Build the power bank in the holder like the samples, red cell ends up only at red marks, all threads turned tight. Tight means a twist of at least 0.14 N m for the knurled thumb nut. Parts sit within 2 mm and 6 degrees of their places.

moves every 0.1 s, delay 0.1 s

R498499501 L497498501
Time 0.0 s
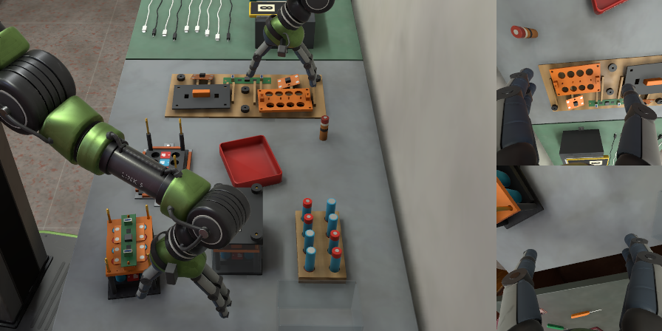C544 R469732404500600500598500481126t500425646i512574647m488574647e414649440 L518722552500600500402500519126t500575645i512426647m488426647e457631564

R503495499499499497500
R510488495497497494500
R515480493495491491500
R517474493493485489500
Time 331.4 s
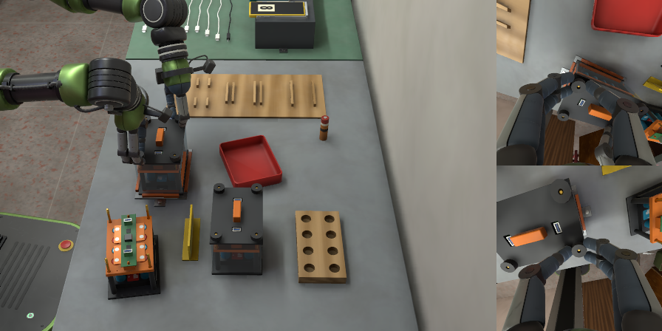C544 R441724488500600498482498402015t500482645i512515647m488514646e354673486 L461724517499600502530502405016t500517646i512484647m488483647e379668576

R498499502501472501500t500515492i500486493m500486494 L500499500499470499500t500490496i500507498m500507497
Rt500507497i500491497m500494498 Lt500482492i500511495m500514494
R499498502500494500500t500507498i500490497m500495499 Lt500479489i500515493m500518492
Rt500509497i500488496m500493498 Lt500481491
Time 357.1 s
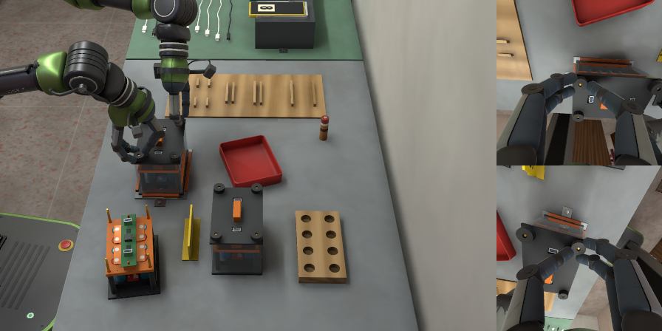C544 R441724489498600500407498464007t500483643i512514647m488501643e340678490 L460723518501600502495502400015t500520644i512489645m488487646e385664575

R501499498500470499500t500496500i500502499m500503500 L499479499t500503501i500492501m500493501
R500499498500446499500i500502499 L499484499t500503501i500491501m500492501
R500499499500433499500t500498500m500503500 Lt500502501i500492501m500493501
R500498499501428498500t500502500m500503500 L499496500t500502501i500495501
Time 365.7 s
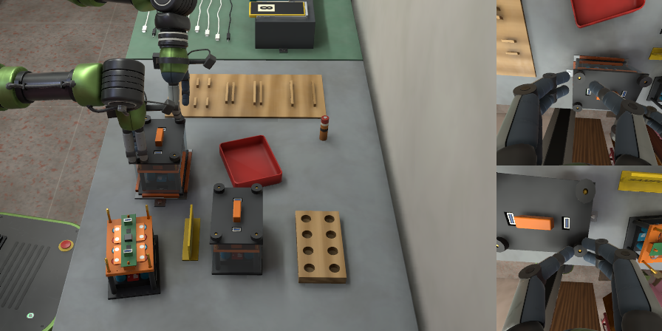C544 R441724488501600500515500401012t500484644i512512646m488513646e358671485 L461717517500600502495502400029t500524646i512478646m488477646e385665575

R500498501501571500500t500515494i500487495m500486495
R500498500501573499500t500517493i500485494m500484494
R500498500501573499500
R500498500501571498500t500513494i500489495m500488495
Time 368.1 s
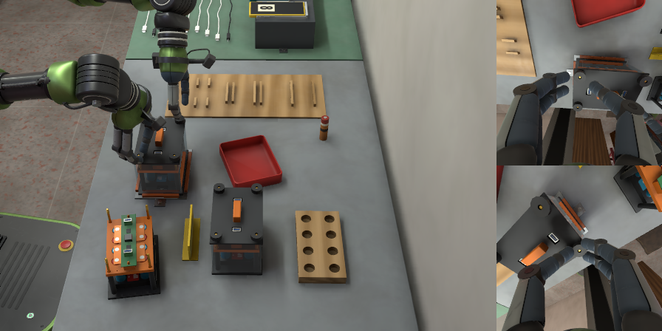C544 R441724488499600499437499422011t500484644i512511646m488512646e347676487 L460717517500600502495502400029t500524646i512478646m488477646e385664575

R500498501501562498500t500505498i500497499m500496498
R499499501500480500500t500499500i500502500m500500499
Rt500498500i500504500m500500499
Rt500497500i500505500m500502499
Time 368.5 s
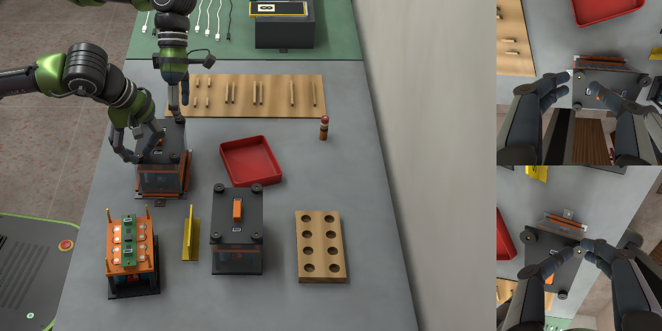C544 R441724487498600500410498457013t500482644i512511646m488514646e340678490 L460717517501600502495502400029t500524646i512478646m488477646e385664575

Rt500498500i500504500
hold
Rt500498500i500504500m500503500 L494499501500497500500
Rt500499501i500506501m500505501 L487499501500493500500
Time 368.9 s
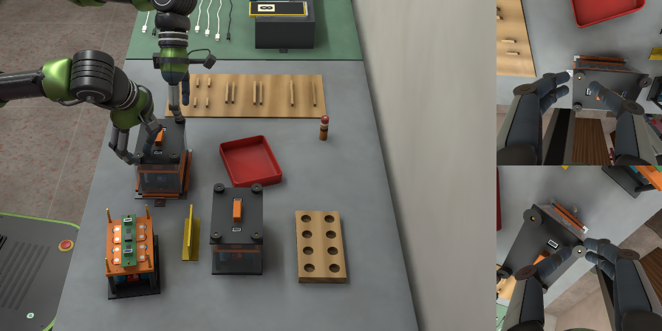C544 R441724488499600499428499430019t500480644i512515646m488516646e344677488 L460717517500600502495502400029t500524646i512478646m488477646e385664575

Rt500499501m500505501 L479499501499487500500
Rt500499501i500504501 L471499501499481500500
R500494501500498500500 L466500501499477500500
R501485501500495500500 L464500501498476500500
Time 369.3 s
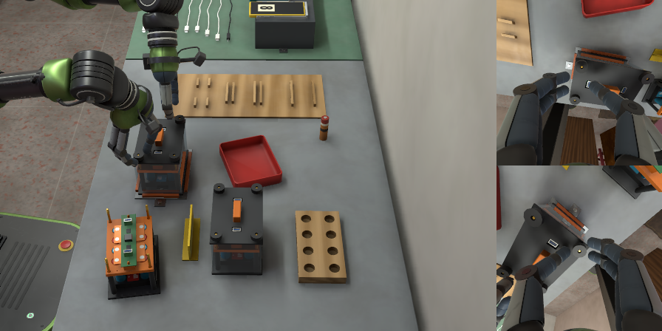C544 R441724488499600500429499430025t500478645i512520646m488521647e344677488 L454717517500600502510502400029t500524646i512478646m488477646e379668577

R504479501500489500500t500499500i500501500m500501500 L466500500498478500500
R508480501500482499500 L471500501499481500500
R512485502500474499500t500498500i500502500m500502500 L479499500499486500500
R515490502500468499500
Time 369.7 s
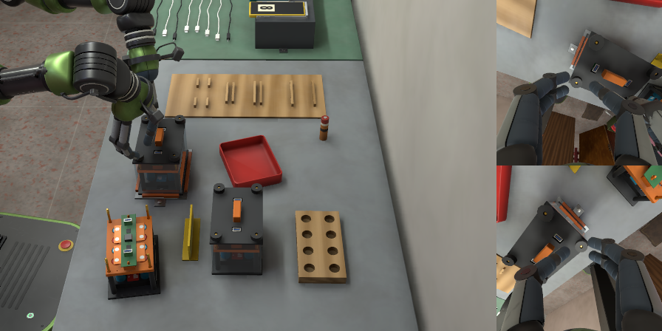C544 R443718488499600499438499421027t500477645i512521647m488522647e347676488 L444717518500600500533500405029t500524646i512478646m488477646e368674581

R516494503500464500500m500501500 L494500501500496500500
R517496503500462500500
R518498503500460500500
R518498504501460499500
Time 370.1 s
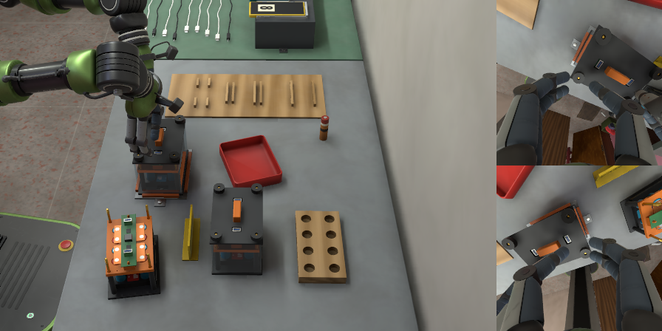C544 R448717488500600499468499405030t500476645i512523647m488523647e357672486 L442717518500600500538500407029t500524646i512478646m488477646e365675582

R517499504501460500500
R517499504501461500500
R516499503501464500500
R514498503501467500500
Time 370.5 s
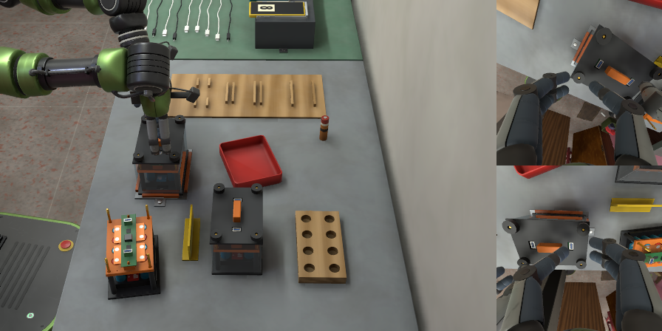C544 R454717489500600500516499401030t500476645i512523647m488523647e369664484 L442717518500600500538500407029t500524646i512478646m488477646e365675582

R512498503500472500500
R509498502500477500500
R506499502500484500500
hold
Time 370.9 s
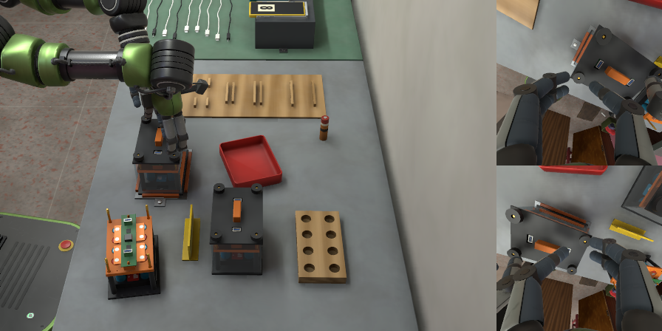C544 R458717490501600500542500409030t500476645i512523647m488523647e379657484 L442717518500600500538500407029t500524646i512478646m488477646e364675582

hold
L499499500
hold
hold
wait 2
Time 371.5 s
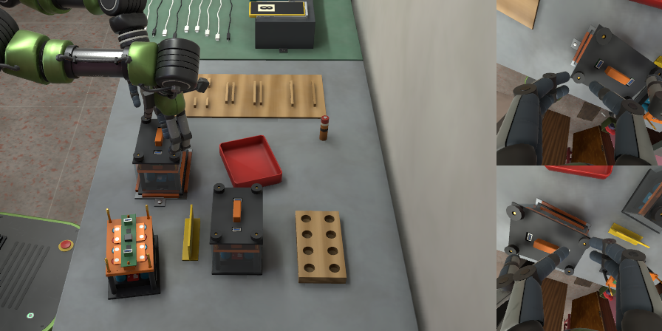C544 R459717490500600500549500413030t500476645i512523647m488523647e382654485 L442717518500600500538500407029t500524646i512478646m488477646e365675582

hold
hold
hold
R499500501
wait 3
R499502497500508500500 L498503500500504500500
R499506493500516500500m500499500 L498507499500507500500t500499500
R499511493500516500500t500503499i500497499m500497499 L498511499500507500500m500501500
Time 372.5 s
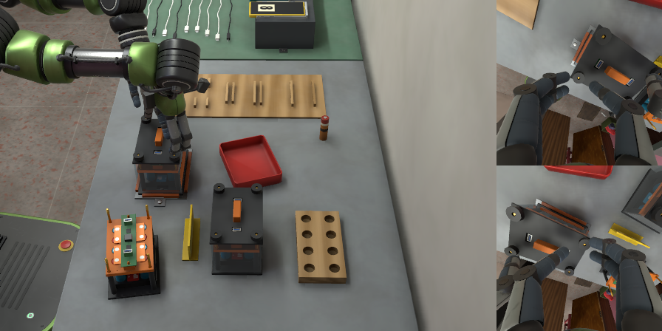C544 R459717490500600500548500412030t500476645i512523647m488523647e382654484 L442717518500600500537500407029t500524646i512478646m488477646e365675582

R499513496t500502500i500499500m500499500 L499513499m500501500
R499514499t500503499i500497499m500497499 L499514499t500496499i500503499m500503499
R498512500t500501501i500499500m500499500 L499513500t500499500i500501500m500501500
R499509501t500501500i500498500m500498500 L499510501t500496499i500503500m500502500
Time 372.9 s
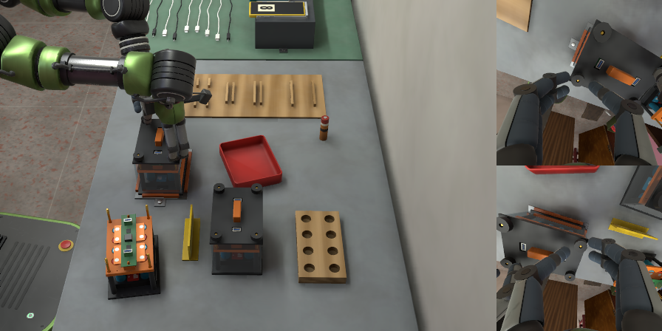C544 R459721488500600500536500407026t500478645i512521646m488521646e380656483 L442721517500600500531500405027t500522645i512478646m488478646e365675582

R499506501t500501501i500498501m500498501 L499507501t500498501m500502501
Rt500509500i500491500m500491500 Lt500496500i500510500m500510500
Rt500506499i500496499m500496499 Lt500496500i500504500m500505500
Rt500502500i500497500m500497500 Lt500495500i500505500m500505500
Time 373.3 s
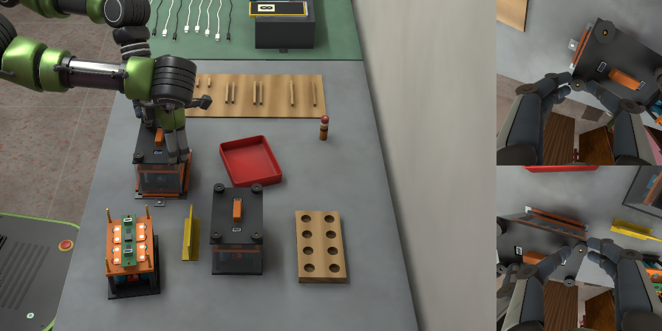C544 R460724488500600500535500406021t500480645i512518647m488518647e380655483 L442724517500600500531500405020t500519645i512482646m488481647e365675582

Rt500502499i500498499m500497499 Lt500495500i500499500m500500499
Rt500511496i500491497m500490497 Lt500496499i500504499m500504499
Rt500519492i500485495m500484494 Lt500489495i500511496m500511496
Rt500521490i500484494m500483493 Lt500481490i500518493m500518493
R498499501500501500500m500483493 L499499501500502499500t500481489i500518492m500518492
